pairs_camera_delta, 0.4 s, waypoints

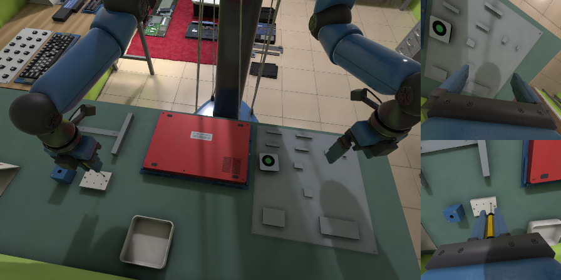R -312 68 586, -2 51 86, 99 10 -4, 18. L 358 37 565, -2 52 86, 99 -11 9, 94. Base. Camera 633, 2 -52 -86

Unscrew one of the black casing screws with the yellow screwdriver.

R: position x=+0 y=-1 z=-1 grip=-18 | L: position x=+0 y=+0 z=+0 | base forward=+0 left=+0 turn_left=+0.0
